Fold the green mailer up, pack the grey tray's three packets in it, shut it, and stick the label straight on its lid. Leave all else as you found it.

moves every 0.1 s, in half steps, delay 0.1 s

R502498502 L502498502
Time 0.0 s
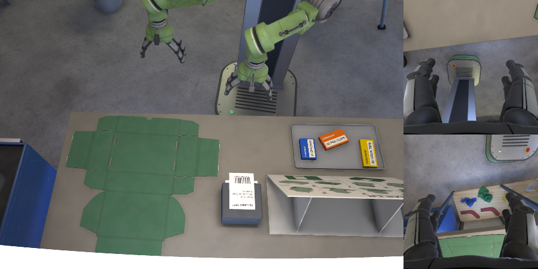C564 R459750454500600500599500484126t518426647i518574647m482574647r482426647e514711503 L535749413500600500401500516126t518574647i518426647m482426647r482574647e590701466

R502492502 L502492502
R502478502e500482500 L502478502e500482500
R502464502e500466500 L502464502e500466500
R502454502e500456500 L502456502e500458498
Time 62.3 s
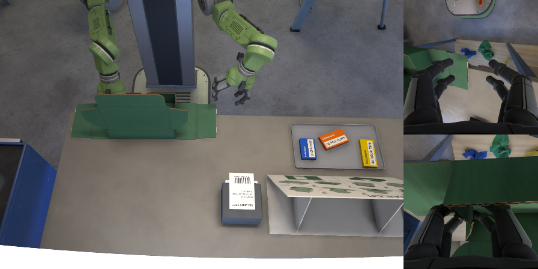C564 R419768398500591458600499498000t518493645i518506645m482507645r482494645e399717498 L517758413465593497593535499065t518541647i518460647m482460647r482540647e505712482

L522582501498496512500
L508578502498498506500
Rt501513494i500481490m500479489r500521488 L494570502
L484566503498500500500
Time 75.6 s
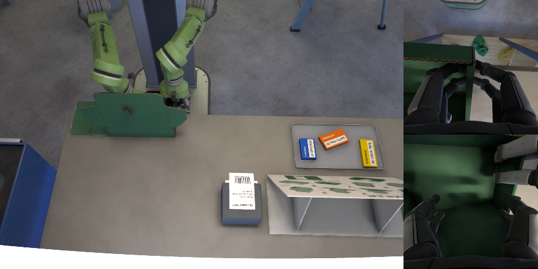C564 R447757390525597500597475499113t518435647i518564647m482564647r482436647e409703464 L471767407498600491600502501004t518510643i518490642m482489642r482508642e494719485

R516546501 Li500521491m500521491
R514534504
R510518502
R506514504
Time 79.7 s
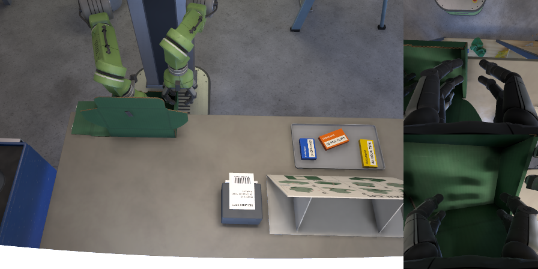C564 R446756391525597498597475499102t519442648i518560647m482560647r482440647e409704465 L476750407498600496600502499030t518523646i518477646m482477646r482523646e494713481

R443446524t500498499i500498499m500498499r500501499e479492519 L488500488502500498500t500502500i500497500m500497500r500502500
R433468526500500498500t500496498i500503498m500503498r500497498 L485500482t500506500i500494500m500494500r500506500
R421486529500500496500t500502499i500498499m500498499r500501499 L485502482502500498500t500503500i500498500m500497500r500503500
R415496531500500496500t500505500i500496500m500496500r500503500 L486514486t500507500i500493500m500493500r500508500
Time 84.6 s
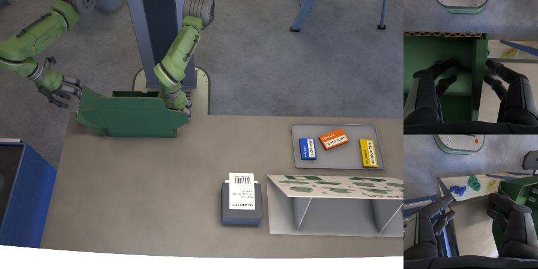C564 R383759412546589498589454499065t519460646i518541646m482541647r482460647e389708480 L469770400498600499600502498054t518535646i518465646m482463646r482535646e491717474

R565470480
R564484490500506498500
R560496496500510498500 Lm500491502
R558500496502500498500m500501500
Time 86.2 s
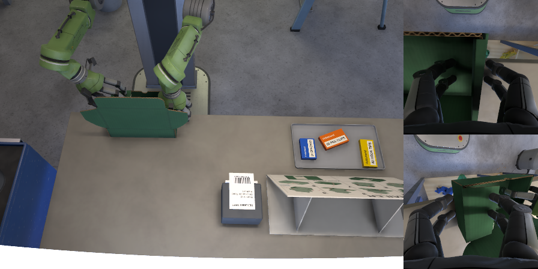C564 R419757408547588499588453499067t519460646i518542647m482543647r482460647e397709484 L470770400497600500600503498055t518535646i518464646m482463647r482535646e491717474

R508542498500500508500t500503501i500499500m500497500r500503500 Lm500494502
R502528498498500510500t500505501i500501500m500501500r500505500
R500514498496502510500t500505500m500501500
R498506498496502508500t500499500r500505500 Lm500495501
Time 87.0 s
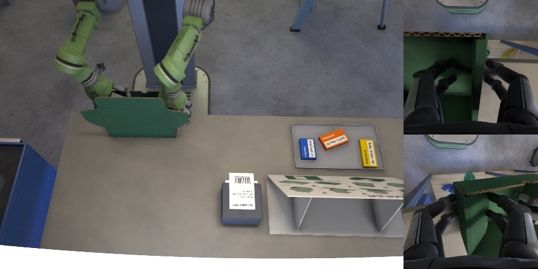C564 R419764407537593495593463499056t519467646i518539646m482537646r482468646e399712487 L470770400497600499600503498055t518535646i518465646m482463647r482535646e491717474

R488506498496502506500t500506499i500491499m500491499r500508499 Lm500496501
R488506498496502504500t500505499i500491499m500491499
R488506498496502504500t500505500i500491499m500491499r500505499
R490506498498500504500t500504500i500492499m500491499r500504499 Lm500497501
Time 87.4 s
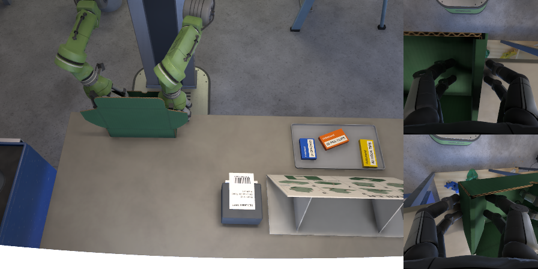C564 R417765408533594491594467499044t519474645i518534646m482532646r482476645e399713489 L470770400497600499600503498055t518535646i518464646m482463647r482535646e491717474

Rt500504500i500492499m500491499r500504499 Lm500497502
Rt500505500i500491499m500490499r500506500
R498502498t500505499i500490498m500489498r500507499 L498502498500500500500m500498502
Rt500506499i500489498m500488498r500508499
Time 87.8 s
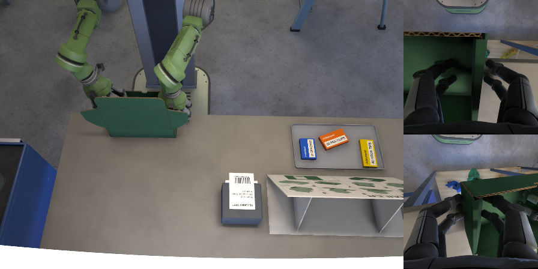C564 R417766408532594491595468499033t519479645i518528646m482527646r482481645e399713489 L470770400497600500600503498056t518535646i518463647m482463647r482535646e491717474

Rt500507498i500489497m500488497r500510497 Li500492501
Rt500508498i500490498m500488497r500511497 Li500502500m500501499
Rt500509498i500491498m500488497r500512497 Li500506499m500502499
Rt500509497i500491498m500488496r500513496 Li500508499
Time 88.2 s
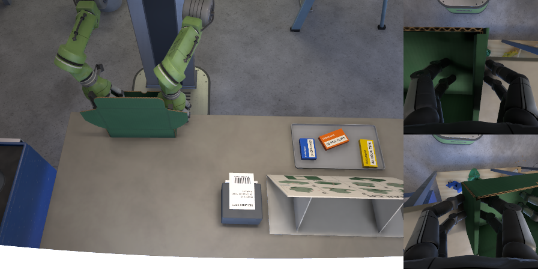C564 R416766407532594491595468499021t519483644i518520644m482520645r482485644e399713490 L469770400496600500600504498065t518535646i518454648m482463648r482535646e491717474

R502496502t500510497i500489497m500486495r500513495 L506510506500500494500i500509499
R498494502i500488496m500484494r500514494 L508524508502498490500i500510499
R496494502500500502500t500510496i500487496m500484494r500515494 L510530510502498488500i500511499m500501499
R496498500t500510496i500485495m500483493r500516493 L512530510i500513500m500501500
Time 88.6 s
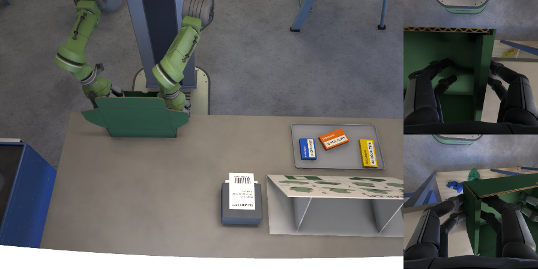C564 R416766408532594491595468499019t519485645i518520645m482520645r482486644e399713490 L469770400498600499600502499063t518535646i518456646m482463646r482535646e491717473

R496500498t500511496i500483494m500481493r500516493 Li500515500m500502501
Rt500511495i500482493m500479492r500517492 Li500517500m500503501
Rt500511495i500480492m500477491r500518492 Li500519500
Rt500512495i500479492m500476490r500519491 Li500521500
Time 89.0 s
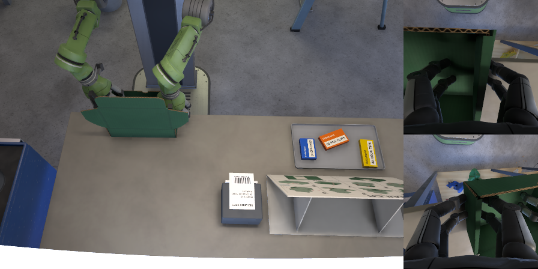C564 R416766408531595491595469499018t519487644i518521645m482520645r482488644e399713490 L469770400498600499600502499064t518535646i518455646m482463646r482535646e491717473

Rt500513494i500477491m500475489r500520490 Li500523500m500504502
Ri500476490m500474488r500521489 Li500524500
Rt500514493i500475489m500472487 Li500526500m500504502
Rt500515493i500474489r500523488 Li500526499
Rt500515492i500473488m500470486r500524487 Li500527498
Rt500516492i500472487m500469485r500525486 Li500528497
Rt500517491i500471486m500468484r500526485 Li500529497
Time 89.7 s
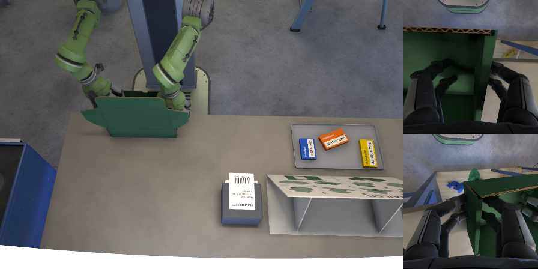C564 R416766408531595491595469499017t519487644i518520645m482520645r482488644e399713490 L468770400497600499600503499061t518535646i518458647m482465647r482535646e491717473

Ri500470485m500467483 Li500526497
Rt500518490i500469484m500466482r500528483 Li500515498
Rt500519490i500468484r500529483 Li500503500m500506502
Rt500520489i500467483m500465480r500530482 Li500487502m500508502
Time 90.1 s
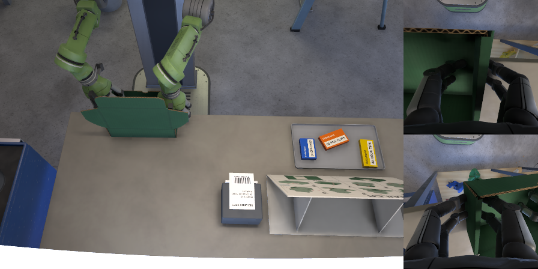C564 R416766408531595491595469499017t519487644i518520645m482520645r482488644e399713490 L469770400498600498600502499033t518535646i518486644m482461646r482535646e491717474

Ri500466483m500464480r500531481 Li500480502
Rt500521488i500465481m500463479r500532480 Li500478502m500509502
Li500479502m500510502
Rt500522488i500470484m500467481r500532479 Li500481502m500511502
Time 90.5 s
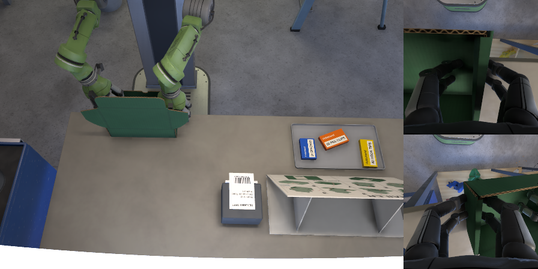C564 R416766408531595491595469499012t519488644i518516644m482516644r482489644e399713490 L469770400498600498600502498044t518535646i518476645m482461646r482535646e491717474

Ri500478489m500474485r500531479 Li500483502
Li500485502m500511502
Li500487502m500512502
R502494500 Li500488502
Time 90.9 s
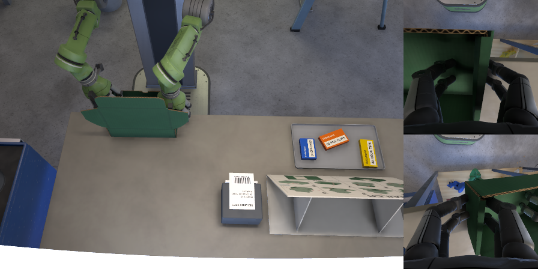C564 R415766408530595491595469499005t519491643i518511642m482511642r482491643e399713490 L469770400498600498600502498055t518535646i518465645m482462646r482535646e491717474

R502492500 Lm500513502
hold
Li500491502m500513501
hold
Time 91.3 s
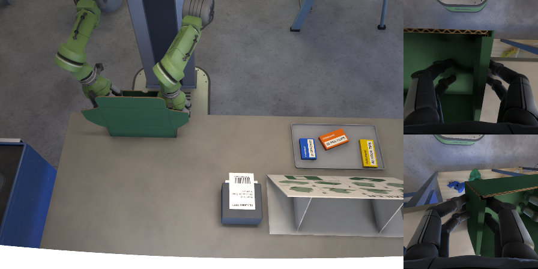C564 R415766408530595491595469499005t519491643i518511642m482512642r482491643e399713490 L469770400498600498600502498058t518535646i518461646m482463647r482535646e491717474

L510528508i500494501m500514500
R502496500498502508500 L510506510
R504496500499502520500 L512476510i500495501
R506496500499500524500 L510450504502498494500i500501500
R508500504501500524500 L508434498500498498500t500503500i500504499m500495499r500502500
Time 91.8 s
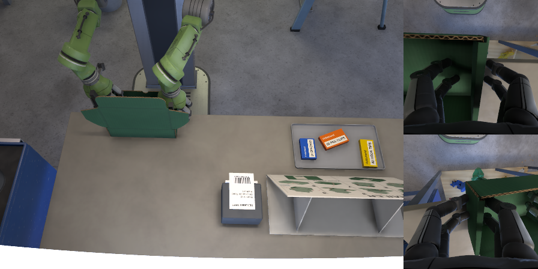C564 R416766407523597491597476499004t519491643i518511642m482511642r482491643e399713490 L470768401500600500600500499063t518535646i518456647m482473648r482535646e491717474

R506502506501500526500 L508438498500500502500t500504500m500487499r500504500
R504502506499500526500i500478489m500475486r500531478 L506444492500500508500t500501500i500505499m500489499r500501500
R502500502499500516500 L508450490502500510500t500505500i500498500m500488500r500506500
L508454488502500510500t500502500i500500501m500495500r500502500
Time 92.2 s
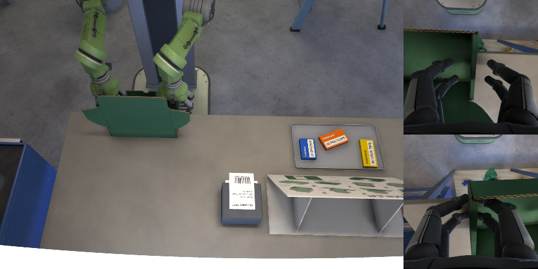C564 R416766408504599491600495499004t519491643i518511642m482510641r482491643e401712489 L472755399497600499600503499062t518538646i518460646m482466647r482538646e492712472

R500500502i500479490m500476488 L488470490500500510500t500507500i500494500m500491500r500507500
L468488493500500510500t500502500i500499500m500497500r500502500
L458496493500500510500t500507500i500494500m500493500r500507500
R500500502 L458496493498500508500t500502500i500498500m500498500r500502500
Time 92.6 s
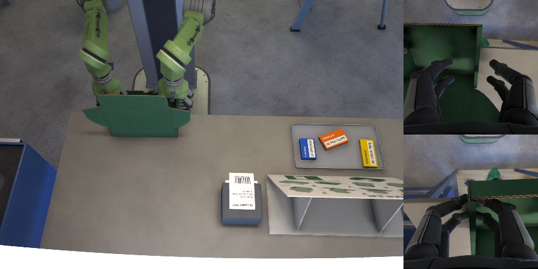C564 R416766408502600491600498499004t519491643i518510641m482510641r482491643e401712489 L469748397490599501599510499070t518543646i518457647m482457647r482542646e491709468

L458496495498500508500t500507500i500493500m500493500r500507500
L458498495500500510500t500502500i500498500m500498500r500502500
Rt500519488i500480491r500532477 L458498493500500510500t500507500i500493500m500493500r500507500
R500500502 L458498495500500510500t500501500i500498500m500498500r500502500
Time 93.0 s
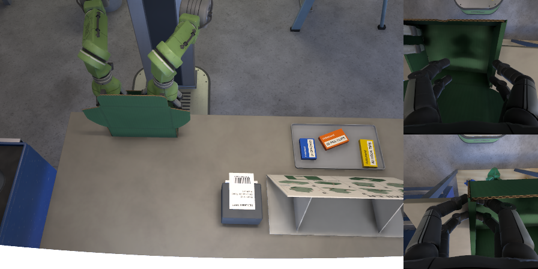C564 R416766408502600491600497499004t519491643i518510641m482510641r482491643e401712489 L459748395484599500599516499080t518548647i518453647m482452647r482548646e489710466

L458498495498500510500t500506500i500493500m500493500r500507500
L460496495498500510500t500510500i500489500m500489500r500511500
Rm500477489r500532476 L474496497
hold
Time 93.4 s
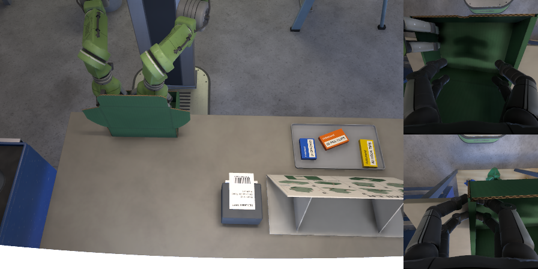C564 R416766408502600491600497499004t519491643i518510641m482511641r482491643e401712489 L450747394477597500597523499093t518555647i518446647m482446647r482554647e487711463

hold
hold
hold
Ri500481492r500532475
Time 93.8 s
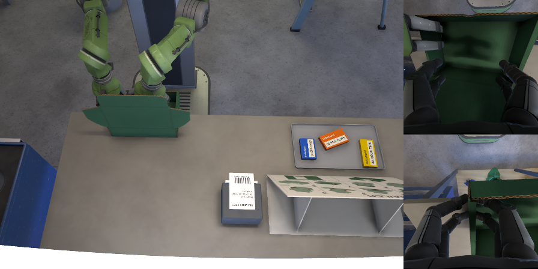C564 R416766408503600491600497499004t519491643i518510641m482511641r482491643e401712489 L449747393476597500597524499106t518561647i518439647m482439647r482561647e487711463

R500500504
R500502506 L502498502
R500502504
hold
hold
